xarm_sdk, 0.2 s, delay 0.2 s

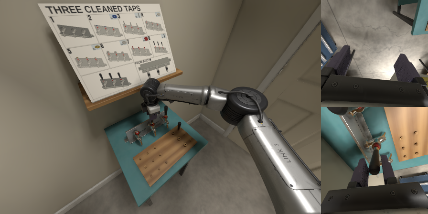R 618 -106 993, 7 2 -100, -99 -11 -7, 30. L 356 353 1175, 0 0 -100, 0 -100 0, 94. Base. Head -19 44. Camera 238 -27 1425, 68 -23 -69, -32 -95 0
right.set_servo_cartesian([617.7, -105.6, 993.3, -175.8, 0.7, -83.6])
right.set_gripper_position(269)
left.set_servo_cartesian([356.3, 353.0, 1174.9, -180.0, 0.0, 0.1])
left.set_gripper_position(850)
base.move(0.0, 0.0, 0.0)
head.move(-18.8, 43.9)

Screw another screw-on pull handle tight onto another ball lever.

right.set_servo_cartesian([617.8, -105.5, 993.4, -177.0, -2.6, -30.3])
left.set_servo_cartesian([356.5, 353.1, 1174.9, -180.0, 0.0, 0.1])
base.move(0.0, 0.1, 0.0)
